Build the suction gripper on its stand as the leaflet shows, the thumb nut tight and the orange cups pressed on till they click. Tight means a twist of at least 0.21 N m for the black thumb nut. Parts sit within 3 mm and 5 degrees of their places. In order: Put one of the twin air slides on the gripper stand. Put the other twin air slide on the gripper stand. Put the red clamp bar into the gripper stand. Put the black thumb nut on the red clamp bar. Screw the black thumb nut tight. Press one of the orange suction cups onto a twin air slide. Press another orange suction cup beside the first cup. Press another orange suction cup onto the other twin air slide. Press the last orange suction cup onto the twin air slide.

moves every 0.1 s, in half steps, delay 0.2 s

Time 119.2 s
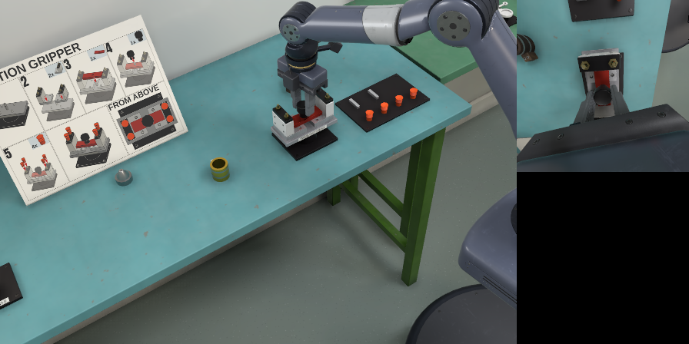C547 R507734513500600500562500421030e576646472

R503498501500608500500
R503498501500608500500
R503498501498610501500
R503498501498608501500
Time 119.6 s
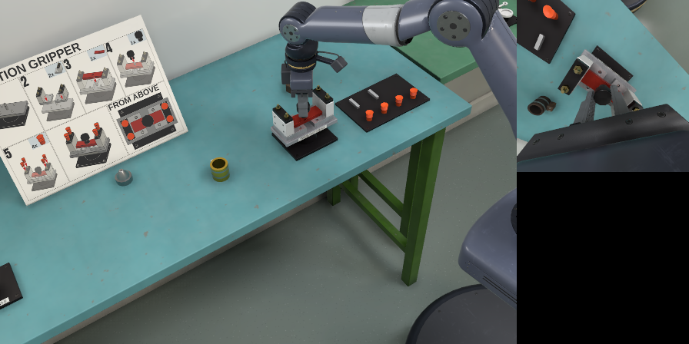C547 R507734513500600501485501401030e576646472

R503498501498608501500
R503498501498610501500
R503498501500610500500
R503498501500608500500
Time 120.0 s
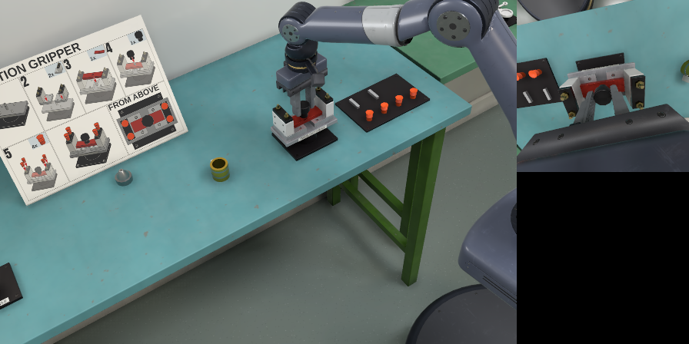C547 R507734513500600500417500445030e576646472

R503498501500608500500
R503498501500608500500
R503498501500610500500
R503498501500608500500
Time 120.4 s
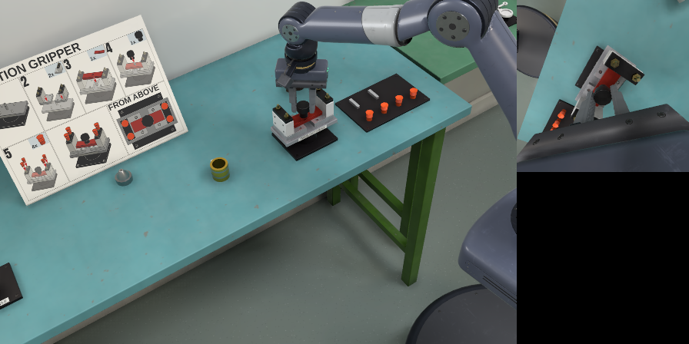C547 R507734513500600500403500524030e576647472

R503498501500610500500
R503498501500608500500
R503498501500604500500
R503498501500590500500
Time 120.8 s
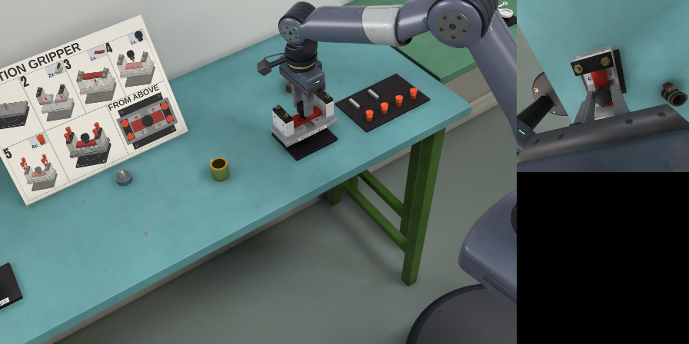C547 R507734513500600500463500593030e576647472

R503498501500572500500
R503498501500540500500
R503498501500514500500
hold
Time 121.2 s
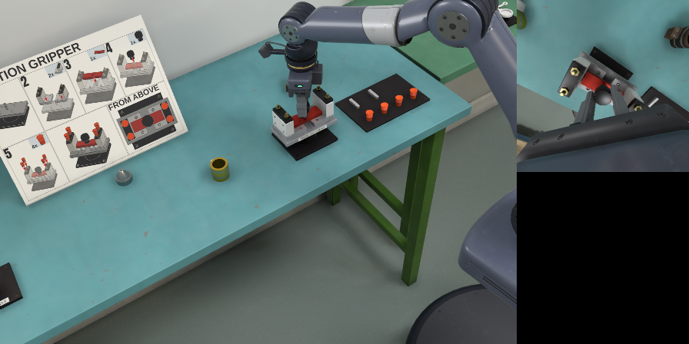C547 R507734513500600500519500598030e576647472

hold
R503498501500500500510
R503498501500500500508
hold
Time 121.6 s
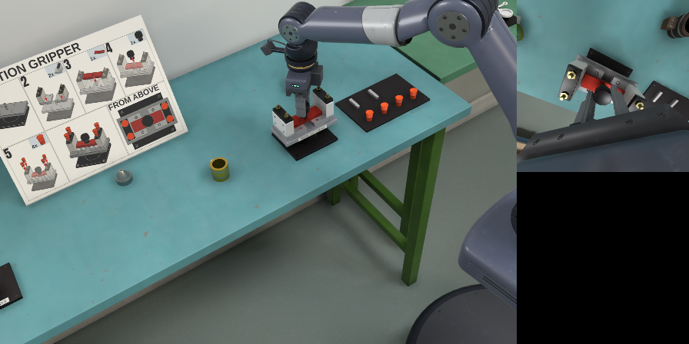C547 R507734513500600500525500597030e576647472

hold
R503498498500492500500
R503498498500454500500
R502498499500412500500
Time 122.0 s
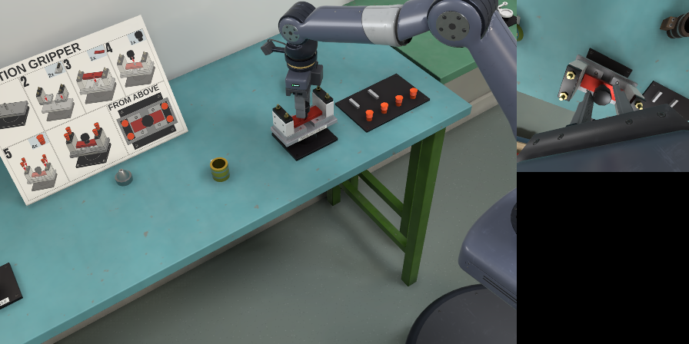C547 R507734513500600500525500597038e576647472

R502498499500394500500
R502498499500392500500
R503498501500392500500
R503498501498392501500
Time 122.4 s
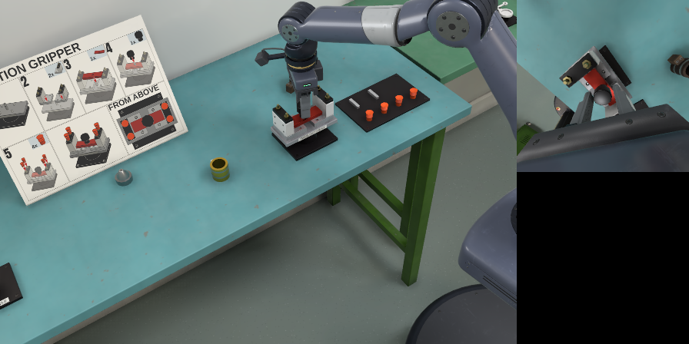C547 R507734513501600500461500592038e576647472

R503498501498392501500
R502498499501392502500
R503498498501392502500
R503498498500392500500
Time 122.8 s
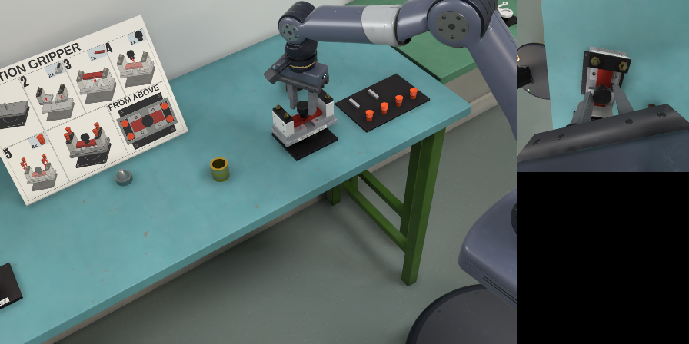C547 R507734513500600500410500543038e576647472

R503498501500390500500
R503498501500390500500
R503498501500390500500
R502500499500392500500
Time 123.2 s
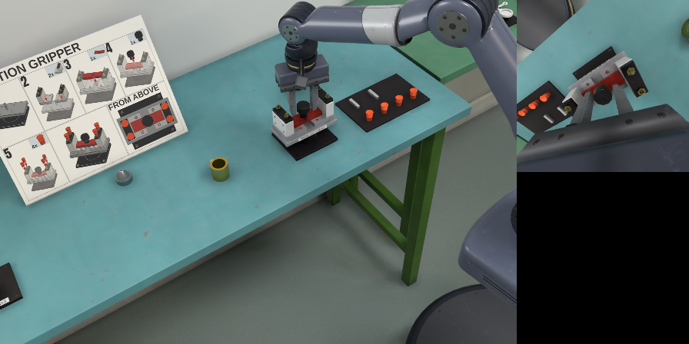C547 R507734513500600500407500463038e576647472

R502500499500392500500
R503498498500390500500
R504496500501390502500
R503498501501392502500
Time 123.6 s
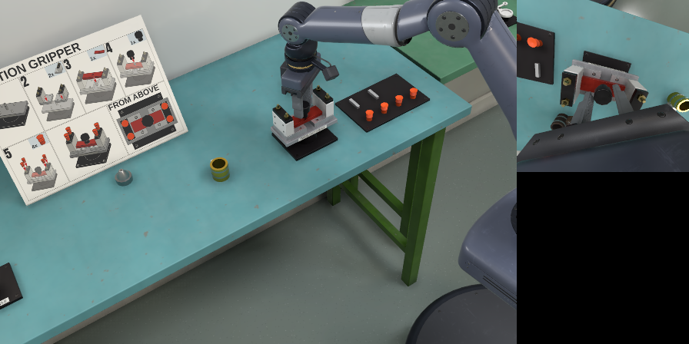C547 R507734513500600500465500406038e576647472

R502498499500392500500
R502498499500390500500
R502498499500390500500
R503498501500392500500
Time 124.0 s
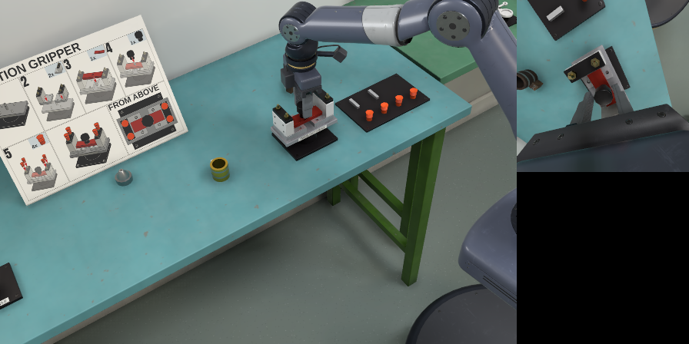C547 R507734513500600500554500416038e576647472

R503498501501392502500
R504498500501390502500
R503498498500392500500
R502498499500394500500
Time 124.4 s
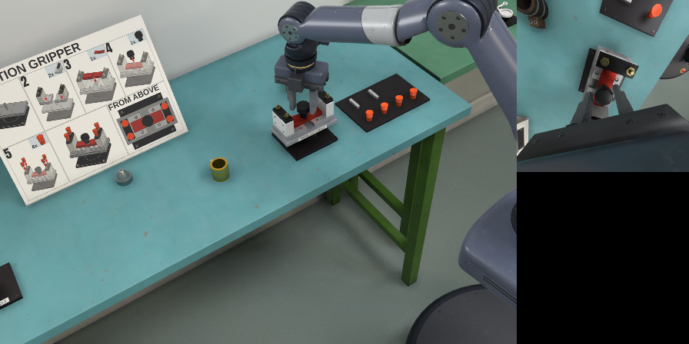C547 R507734513500600500596500474038e576647472

R502498499500408500500
R503498501501428502500
R502498499501460502500
hold
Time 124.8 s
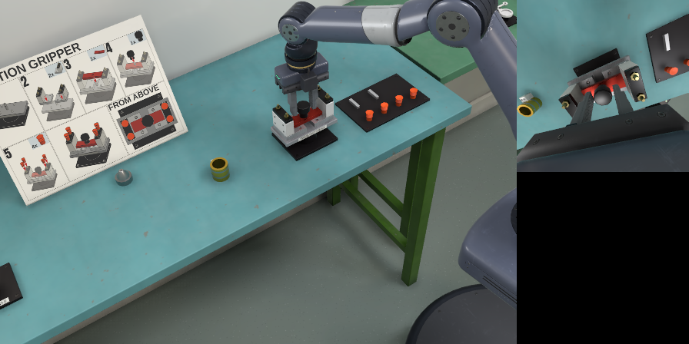C547 R507734513501600500587500549038e576647472

hold
R503498501500500500462
hold
hold
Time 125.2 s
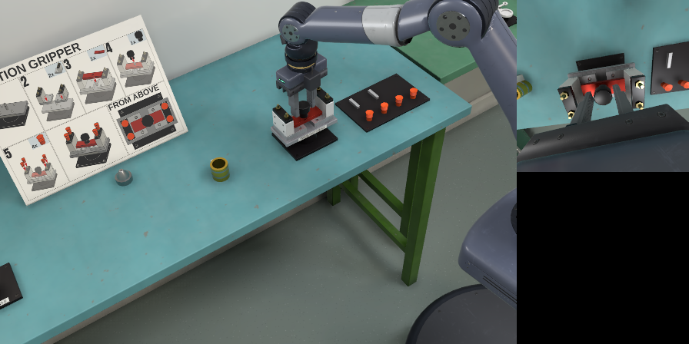C547 R507734513500600500577500564038e576646472

hold
R504500500500508500500
R504500500500548500500
R504500500500588500500
